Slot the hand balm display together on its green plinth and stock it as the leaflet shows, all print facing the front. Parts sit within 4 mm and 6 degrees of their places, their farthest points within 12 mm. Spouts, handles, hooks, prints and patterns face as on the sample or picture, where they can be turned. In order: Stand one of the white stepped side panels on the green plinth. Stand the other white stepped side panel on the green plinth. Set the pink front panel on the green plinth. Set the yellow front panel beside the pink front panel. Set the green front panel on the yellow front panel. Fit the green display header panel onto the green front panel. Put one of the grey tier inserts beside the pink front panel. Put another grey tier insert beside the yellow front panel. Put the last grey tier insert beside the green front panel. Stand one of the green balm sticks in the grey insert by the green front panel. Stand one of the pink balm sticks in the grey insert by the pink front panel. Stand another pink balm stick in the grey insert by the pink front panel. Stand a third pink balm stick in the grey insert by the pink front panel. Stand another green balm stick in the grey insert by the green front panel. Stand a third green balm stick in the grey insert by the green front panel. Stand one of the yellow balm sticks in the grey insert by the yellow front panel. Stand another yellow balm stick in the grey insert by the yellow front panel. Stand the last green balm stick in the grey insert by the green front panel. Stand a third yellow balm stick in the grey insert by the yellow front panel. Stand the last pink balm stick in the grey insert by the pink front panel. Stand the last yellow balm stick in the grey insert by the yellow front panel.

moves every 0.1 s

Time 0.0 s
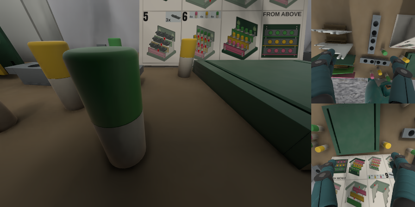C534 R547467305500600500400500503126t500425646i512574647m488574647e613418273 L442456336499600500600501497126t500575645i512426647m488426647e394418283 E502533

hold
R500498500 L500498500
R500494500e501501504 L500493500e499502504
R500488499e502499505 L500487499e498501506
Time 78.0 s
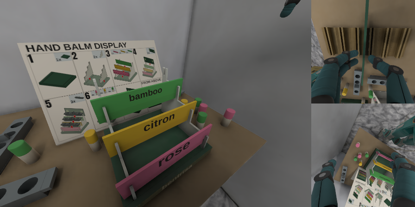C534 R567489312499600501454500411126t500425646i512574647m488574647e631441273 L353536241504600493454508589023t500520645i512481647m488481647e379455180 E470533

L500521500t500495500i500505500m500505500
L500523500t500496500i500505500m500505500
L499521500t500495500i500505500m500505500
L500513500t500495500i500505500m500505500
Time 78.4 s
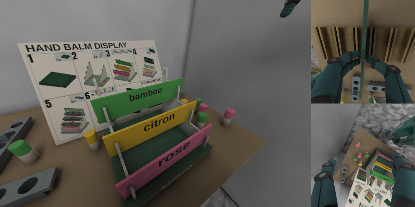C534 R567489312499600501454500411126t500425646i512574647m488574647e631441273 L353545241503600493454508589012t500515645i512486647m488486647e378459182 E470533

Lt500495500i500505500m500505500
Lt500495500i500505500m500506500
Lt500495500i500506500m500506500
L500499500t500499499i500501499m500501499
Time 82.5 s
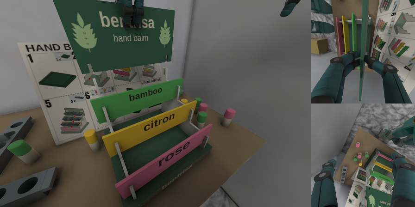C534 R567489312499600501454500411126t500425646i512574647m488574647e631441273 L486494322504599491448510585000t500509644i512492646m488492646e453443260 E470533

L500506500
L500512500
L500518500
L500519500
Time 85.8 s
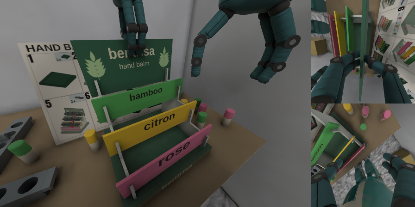C534 R536516300499600494598499479096t500441645i512555646m488555646e608447304 L486509323505599490448511585000t500508644i512492646m488492646e451451261 E470533

R483531491498455500500t500503500i500495500m500495500
R489537491499461500500t500504500i500495500m500495500e477518518
R496541492499468500500t500504500i500495500m500495500
R499535495500480500500t500504500i500495500m500495500
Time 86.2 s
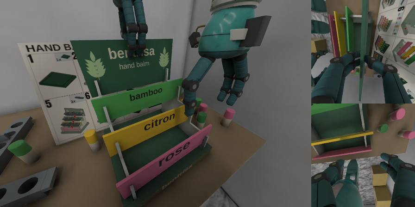C534 R530533296505600492588499547085t500446645i512548646m488548646e598456312 L486509322505599490448511585000t500508644i512492646m488492646e451451261 E470533

R500526498500492500500t500504500i500495500m500495500
R500513500t500504500i500495500m500495500
R500504500t500504500i500495500m500495500
R500500500t500505500i500495500m500495500
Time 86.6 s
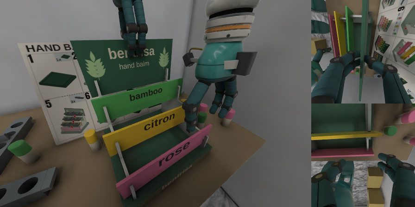C534 R530540295506600493585499553075t500451645i512542646m488542646e596460314 L486509322505599490448511585000t500508644i512492646m488492646e451451261 E470533

Rt500504500i500495500m500495500
Rt500504500i500495500m500495500
Rt500504500i500495500m500495500
R499500501t500505500i500495500m500495500
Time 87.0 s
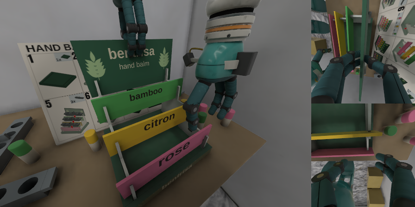C534 R530540295506600493585499553064t500456645i512537646m488537646e596460313 L486509323505599490448511585000t500508644i512492646m488492646e451451261 E470533

Rt500505500i500495500m500495500
Rt500505500i500495500m500495500
R500500501t500505500i500495500m500495500
Rt500505500i500495500m500495500
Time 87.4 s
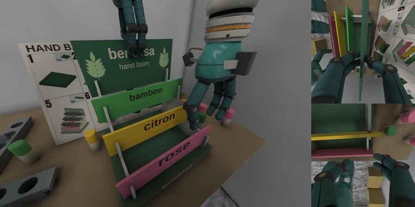C534 R530540295506600493585499553052t500462645i512531647m488531647e596460314 L486509323505599490448511585000t500508644i512492646m488492646e451451261 E470533

Rt500505500i500495500m500495500
Rt500505500i500495500m500495500
Rt500505500i500495500m500495500
Rt500505500i500495500m500495500
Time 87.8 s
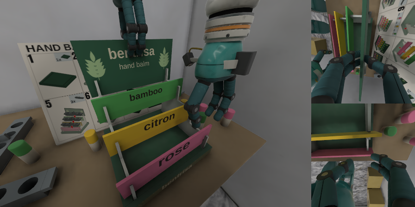C534 R530540295506600493585499553040t500468645i512525647m488525647e596460314 L486509323505599490448511585000t500508644i512492646m488492646e451451261 E470533

Rt500505500i500495500m500495500
Rt500505500i500495500m500495500
Rt500505500i500495500m500495500
Rt500505500i500495500m500495500
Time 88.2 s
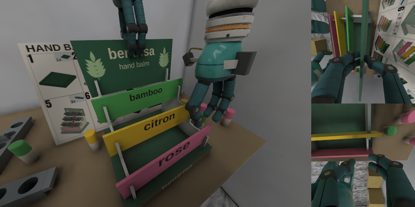C534 R530540295506600493585499553028t500474645i512519647m488519647e596460314 L486509323505599490448511585000t500508644i512492646m488492646e451451261 E470533

Rt500505500i500495500m500495500
Rt500505500i500495500m500495500
Rt500505500i500495500m500495500
Rt500505500i500495500m500495500
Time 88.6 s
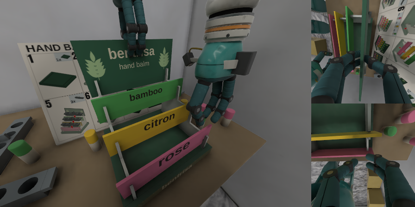C534 R530540295506600493585499553018t500479645i512514647m488514647e596460314 L486509323505599490448511585000t500508644i512492646m488492646e451451261 E470533

Rt500505500i500495500m500495500
Rt500505500i500495500m500495500
Rt500505500i500495500m500495500
Rt500505500i500495500m500495500
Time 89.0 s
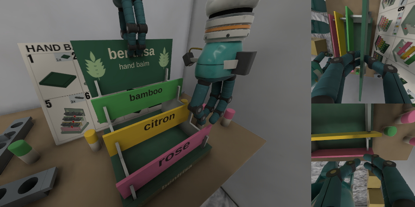C534 R530540295506600493585499553005t500486645i512508647m488508647e596460314 L486509323505599490448511585000t500508644i512492646m488492646e451451261 E470533

Rt500505500
R500503500t500505500
R499508499t500505500
R499511499499500500500t500502499i500498499m500498499
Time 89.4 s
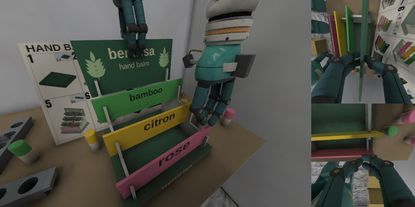C534 R530541295506600493585499553000t500492645i512505647m488505647e596461314 L486509323505599490448511585000t500508644i512492646m488492646e451451261 E470533

R500512499t500507496i500493497m500493497
R500511499499499500500t500514492i500488494m500488494
R499508500t500515492i500488494m500488494
R500506501t500507497i500494498m500494498
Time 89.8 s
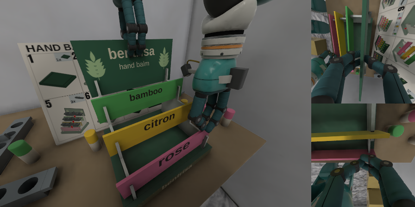C534 R529546295506599492584500553000t500496643i512501645m488501645e595464314 L486509322505599490448511585000t500508644i512492646m488492646e451451261 E470533

R500505500t500500501i500499500m500499500
R500505500t500499501i500500501m500500501
R500506500t500502499i500498499m500498499
R500506500t500510494i500492495m500492495
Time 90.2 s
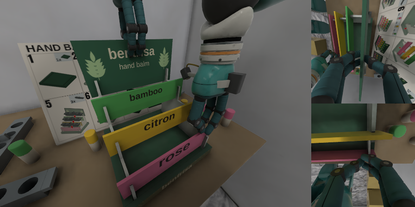C534 R529548295506599492585500553000t500495644i512503646m488503646e595465315 L486509323505599490448511585000t500508644i512492646m488492646e451451261 E470533

Rt500517490i500486492m500486492
hold
Rt500515492
Rt500508495i500493496m500493496
R501498501t500506496i500495497m500495497
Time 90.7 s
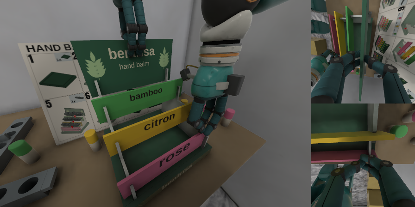C534 R529548295506599492584500554000t500497642i512501645m488501645e595466315 L486509323505599490448511585000t500508644i512492646m488492646e451451261 E470533

R501492501t500498500i500503500m500503500
R499480500t500489502i500512502m500512502
R497466499t500486502i500515502m500515502
R490456494t500489503i500512502m500512502e495476500
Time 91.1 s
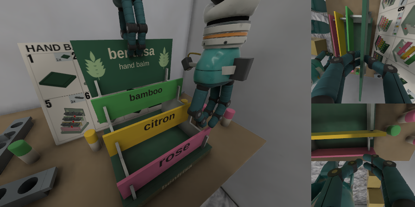C534 R529542294506599492585500553000t500491643i512508646m488508646e596461314 L486509322505599490448511585000t500508644i512492646m488492646e451451261 E470533

R480450487t500495501i500506500m500506500e481474504
R466455484502500501500i500501500m500501500
R454467485506500503500t500501500
R451485487508501504500t500501500
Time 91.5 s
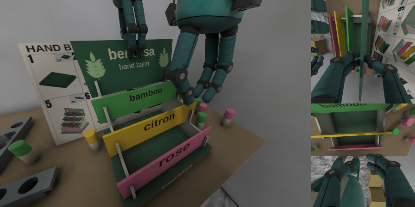C534 R515521288503600497585499553016t500483645i512516647m488516647e582452318 L486509322505599490448511585000t500508644i512492646m488492646e451451261 E470533

R453499490509501506500
R458514494508500506500i500499500m500499500
R465529499507500505500e460516505
R473533504505501504500
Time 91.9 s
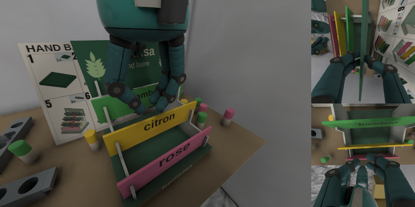C534 R497526286496599509585499553014t500484645i512515647m488515647e560456321 L486509323505599490448511585000t500508644i512492646m488492646e451451261 E470533

R482524509
R490516509501500501500
R496513504
R499510501
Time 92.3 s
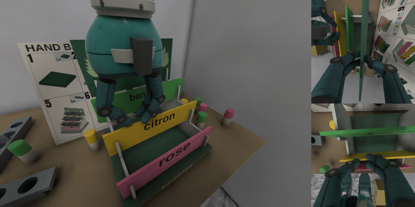C534 R491534289494599512585499552014t500484645i512515647m488515647e556462322 L486509322505599490448511585000t500508644i512492646m488492646e450451261 E470533

R500508500
R501508501t500500501
hold
R502505501
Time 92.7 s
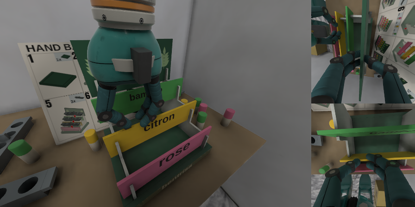C534 R491536289493599511585500552012t500485645i512515647m488515647e556463322 L486509323505599490448511585000t500508644i512492646m488492646e451451261 E470533

hold
Rt500499502
R502500502t500490502i500507500m500507500 L499504500t500489495i500510496m500511495
R502493502t500489502 L499503500t500501500i500501500m500501500
R502479501t500489501 L499502500t500502500i500499500m500499500
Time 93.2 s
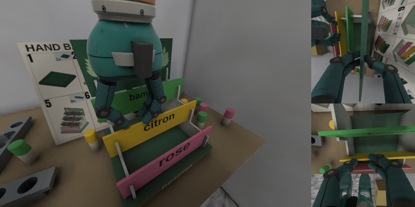C534 R491533289494599511585499552026t500477646i512520647m488520647e556462322 L486509322505599490448511585002t500510644i512491646m488491646e450451261 E470533

R503464501t500497500 Lt500502500i500497500m500497500
R509454502t500501499 L499501500t500503500i500496500m500496500
R518448505t500503499e526464493 L500498500t500508500i500492500m500491500
R526445508499500499500 L500494500t500510501i500490500m500490500
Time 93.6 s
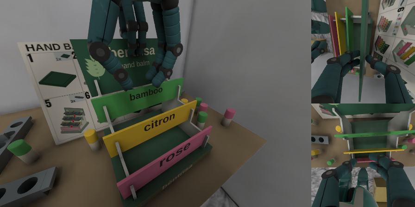C534 R497512290494599512585499552028t500477646i512522647m488522647e563449320 L486508322504599490448511585014t500516645i512485646m488485646e450450261 E470533

R531446509498500498500 L501490500t500508501
R534450511498500498500 L500483500
R536453512498500498500 L500474500t500502500
R541457514497500497500 L494469499
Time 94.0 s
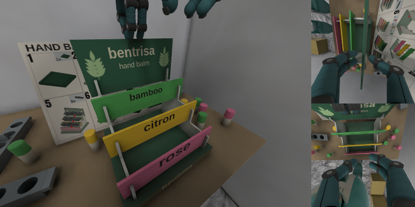C534 R513490295496600509585499552027t500477646i512522647m488522647e583439313 L486499322504599490448511585026t500522645i512479646m488479646e452447260 E470533

R548465516497500497500e551491475 L486468495t500501500
R553479518497500497500e554497471 L470475491
R556495518497500497500 L454487486500501500500
R558506519497500497500 L442502483500501500500
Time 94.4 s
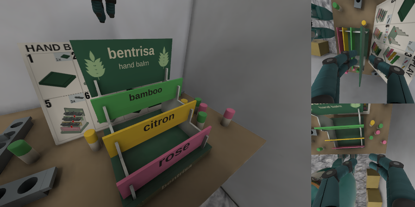C534 R537483302499600504585499552027t500477646i512522647m488522647e607438301 L470490318504599490448511585027t500522645i512479646m488479646e440440257 E470533

R559508519498500498500 L437509483501501501500
R558509518498500498500 L437519482501501501500
R554509517 L441526482501502501500e453507475
R545509515 L442532483502502501500e457510474
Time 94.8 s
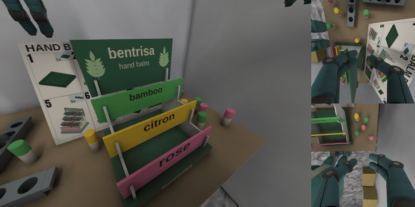C534 R559486309501600501585499552027t500477646i512522647m488522647e626440281 L446498311503600492450508586027t500522645i512479646m488479646e416441246 E470533

R530508511500500499500 L444535484502502501500e462514475
R516506507 L445538484502502501500
L445539485502502501500
R501500501 L445539485502501501500
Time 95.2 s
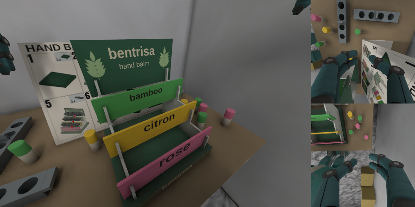C534 R567489312501600501585499552027t500477646i512522647m488522647e630441274 L422514304502600496452505588027t500522645i512479646m488479646e400448235 E470533

L446540485502501501500
L448541487502502501500
L448543490
L454546496501501501500
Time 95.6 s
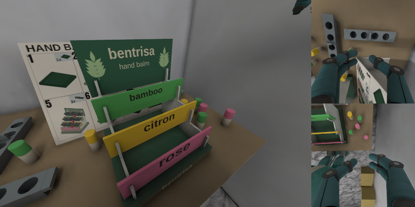C534 R567489312501600501585498552027t500477646i512522647m488522647e630441274 L396535298501600498454502589027t500522645i512479646m488479646e392458227 E470533

L463550502
L476546505
L489536503
L497522501
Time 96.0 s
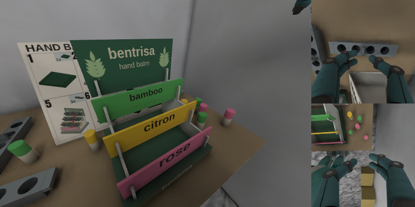C534 R567489312501600501585498552027t500477646i512522647m488522647e630441274 L387552299501600498455502589027t500522645i512479646m488479646e393471229 E470533

hold
hold
hold
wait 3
R500501499
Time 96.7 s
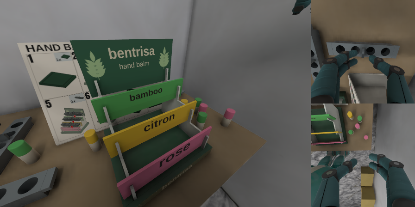C534 R567489312501600501585498552027t500477646i512522647m488522647e630441274 L387553300501600499455501589027t500522645i512479646m488479646e393472229 E470533

hold
hold
hold
L500507501501500500500t500495500i500504500m500504500
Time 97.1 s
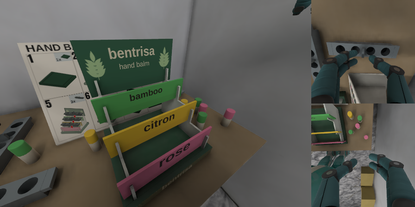C534 R567489312501600501585498552027t500477646i512522647m488522647e630441274 L387553300500600499454501589026t500522645i512479646m488479646e393472229 E470533

L501514501
L501521500t500495500i500504500m500504500
L500524500t500495500i500504500m500504500
L500517499t500495500i500504500m500504500
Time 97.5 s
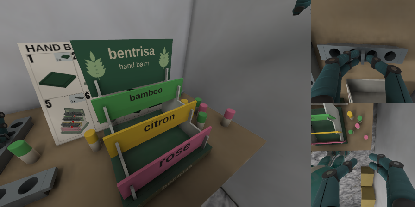C534 R567489312501600501585498552027t500477646i512522647m488522647e630441274 L387563300501600499455501589015t500515645i512484646m488484646e394477230 E470533

Lt500495500i500504500m500504500
Lt500495500i500504500m500504500
Lt500495500i500504500m500504500
Lt500498500i500504500m500505500
Lt500501500i500502500m500500501
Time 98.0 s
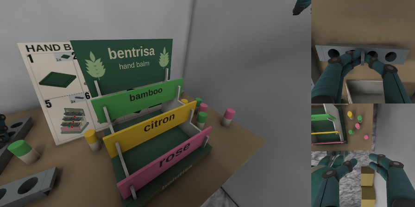C534 R567489312501600501585498552027t500477646i512522647m488522647e630441274 L387563300501600500455501589005t500510646i512488647m488488647e395478231 E470533

L500495500t500492497i500505498m500505498
L500488500t500484492i500510495m500510495
L499475499t500478488i500515493m500515492
L498465495500501500500t500480489m500515493
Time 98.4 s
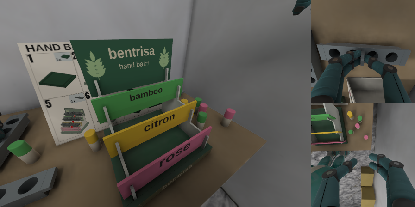C534 R567489312501600501585498552027t500477646i512522647m488522647e630441274 L387557299500600500455501589002t500509645i512489646m488489646e393474229 E470533

L494459487500503500500i500515493m500516493e487470483
R500500500 L494458478500505500500
L506460471499507500500
L523464467499509500500
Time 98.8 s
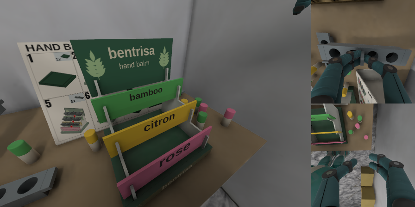C534 R567489312501600501585498552027t500477646i512522647m488522647e630441274 L387539290500600500461500592002t500508645i512489646m488490646e387461219 E470533

L536468465499512500500
L545471466499515500500
L551473469499518499500
L553474473498520499500
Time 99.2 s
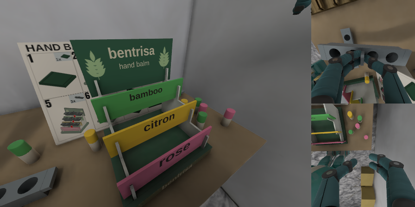C534 R567489312501600501585498552027t500477646i512522647m488522647e630441274 L402528277499600499479501598002t500508645i512489646m488490646e383451207 E470533

L556475478498522500500e505482501
L559477483498523500500e508483511
L560478488498523500500e511486520
L562480492498524499500e515488529
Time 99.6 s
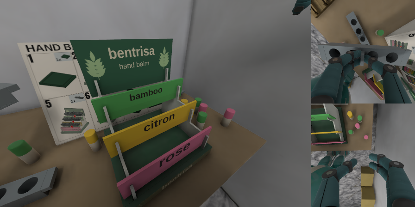C534 R567489312501600501585498552027t500477646i512522647m488522647e630441274 L429516267497600497516503599002t500508645i512489646m488490646e386444211 E470533

L562481497499524499500e521487535
L563484500499524500500
L563487504499523500500
L564493507498523500500
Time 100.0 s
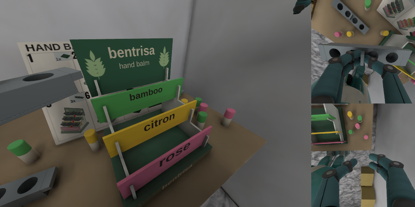C534 R567489312501600501585498552027t500477646i512522647m488522647e630441274 L457509267496600497550505586002t500508645i512489646m488490646e398439228 E470533

L562502511499521500500
L562510515500520500500e549504544
L557519519500518500500e550510540
L554526522500516500500
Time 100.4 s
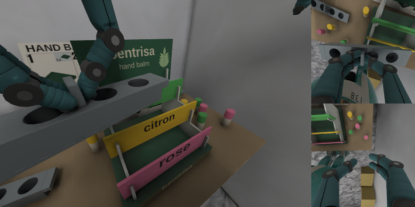C534 R567489312501600501585498552027t500477646i512522647m488522647e630441274 L484513274493600497574507567002t500508645i512489646m488490646e419441248 E470533

L550534524499513500500
L545535525500510500500
L536533522501507499500
L527529517501504499500
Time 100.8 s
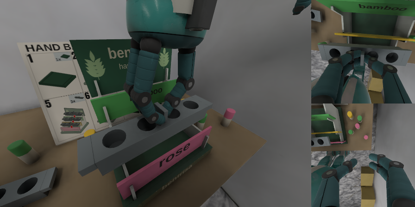C534 R567489312501600501585498552027t500477646i512522647m488522647e630441274 L502526282493600496584508554002t500508645i512489646m488490646e440452259 E470533

L514525511
L505522506
L501513502
hold
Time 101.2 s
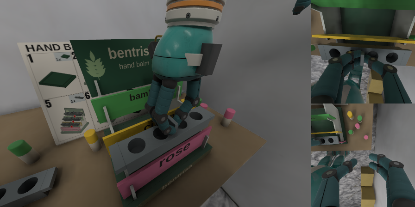C534 R567489312501600501585498552027t500477646i512522647m488522647e630441274 L508537287493600497585507552002t500508645i512489646m488490646e445458261 E470533

R500500500 L499500500
hold
L499500501
L499503504500500498500
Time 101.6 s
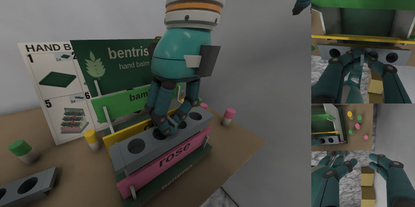C534 R567489312501600501585498552027t500477646i512522647m488522647e630441274 L508537287493600497585507552002t500508645i512489646m488490646e445458261 E470533

L498507506501500496500
L498510504
L499511501
L500512500
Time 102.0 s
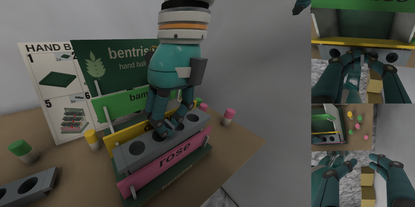C534 R567489312501600501585498552027t500477646i512522647m488522647e630441274 L507541289497600498585504552002t500508645i512489646m488490646e443461261 E470533

L500512500
L499509499
L498505499t500482491i500516493
L500504500499500501500
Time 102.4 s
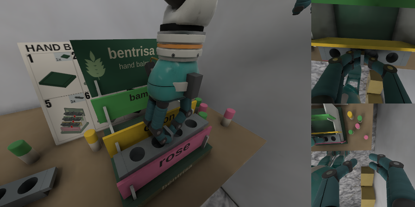C534 R567489312501600501585498552027t500477646i512522647m488522647e630441274 L507545288497600498585504552002t500508645i512489646m488490646e443464261 E470533

L501506501498500503500
L501507501498500503500
L500507500
L500507500
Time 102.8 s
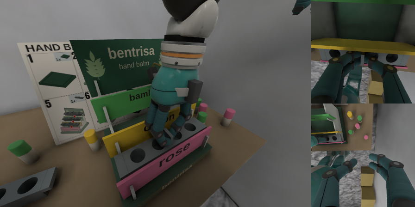C534 R567489312501600501585498552027t500477646i512522647m488522647e630441274 L507548289494600496585508552002t500509645i512490646m488490646e446466262 E470533

L501507500
hold
hold
L500502500
L500503500
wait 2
Lt500490496i500508497m500508497
L500501500t500501500i500501500m500501500
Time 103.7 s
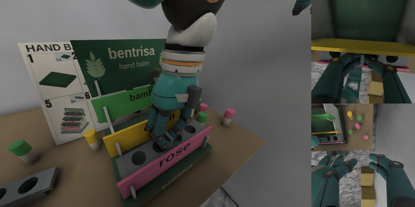C534 R567489312501600501585498552027t500477646i512522647m488522647e630441274 L507550289494600496585508552003t500509645i512489646m488489646e447467262 E470533

Lt500502500i500499500m500499500
Lt500503500i500498500m500498500
L500500500t500503500i500496500m500496500
L500498500t500509500i500492500m500492500
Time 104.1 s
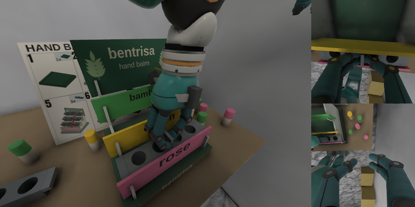C534 R567489312501600501585498552027t500477646i512522647m488522647e630441274 L507550289494600496585508552008t500512645i512487646m488487646e447467262 E470533

L500495500t500510500i500489500m500491500
L500491500i500494500m500494500
L500486500
L499479500
